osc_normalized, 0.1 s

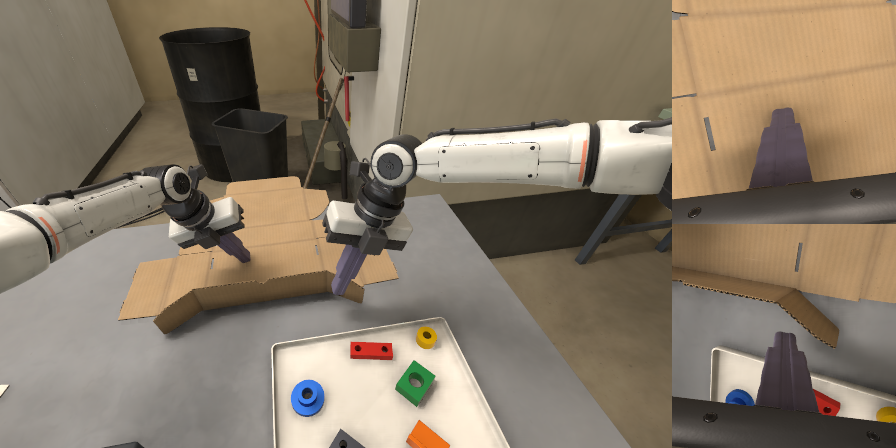R 519 -86 79, 0 31 -95, 1 -95 -31, 0. L 690 101 18, 25 -30 -92, -3 -95 31, 0. Base. Head -10 40. Camera 152 -15 535, 76 -13 -64, -17 -98 0

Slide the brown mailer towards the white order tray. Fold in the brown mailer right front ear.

[0.023, -0.048, -0.013, 0.091, 0.002, -0.009, 1.00, -0.002, 0.005, -0.004, 0.000, 0.000, 0.000, 1.00, 0.000, 0.000, 0.000, 0.000, 0.000]
